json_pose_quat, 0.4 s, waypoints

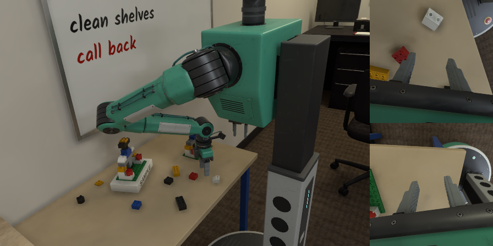R 243 -290 109, -1 1 -100, -97 -26 1, 44. L 242 38 85, 1 0 -100, -80 60 0, 54. Base. Camera -375 888 817, 58 -69 -43, -79 -62 -6
{"right": {"position": [0.243, -0.290, 0.109], "rotation": [0.001, -0.794, 0.608, 0.008], "gripper": 0.044}, "left": {"position": [0.242, 0.038, 0.085], "rotation": [0.003, -0.445, 0.895, 0.000], "gripper": 0.054}, "base": [0.000, 0.000, 0.000]}

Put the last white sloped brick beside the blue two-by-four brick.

{"left": {"position": [0.211, -0.011, 0.058], "rotation": [0.002, -0.276, 0.961, 0.000]}}
